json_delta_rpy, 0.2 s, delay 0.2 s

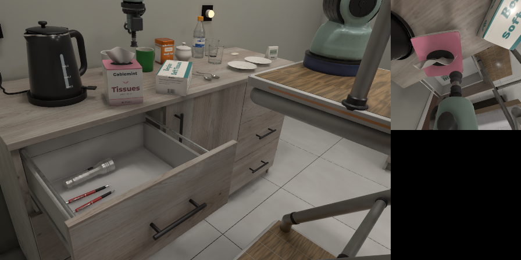R 732 340 406, 0 0 -100, -26 -96 0, 40. Camera -45 849 602, 61 -64 -47, -70 -71 7

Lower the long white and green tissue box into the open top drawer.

{"arm": {"position": {"x": 9.0, "y": -47.0, "z": -0.6}}}
